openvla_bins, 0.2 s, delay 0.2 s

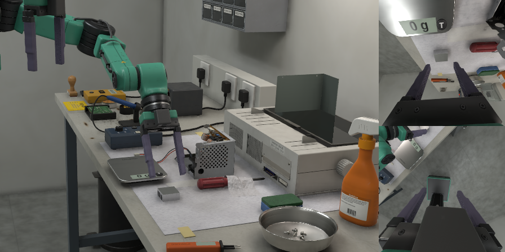R -298 -134 1207, -3 96 29, -41 25 -88, 80. L -50 101 1301, 17 94 -28, 94 -7 35, 60. Camera 1327, 3 -96 -28

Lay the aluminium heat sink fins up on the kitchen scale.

128 128 128 128 128 128 255 129 141 128 128 128 127 191
